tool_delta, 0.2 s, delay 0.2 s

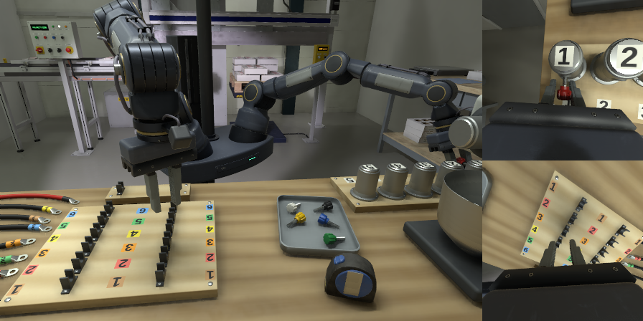R -130 269 426, 0 100 0, -76 0 -65, 27. L 600 336 684, 28 87 -40, -96 26 -10, 25. Camera 1231, 0 41 91, 100 -1 0

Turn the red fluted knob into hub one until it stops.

R500498500 L510506477501500500499
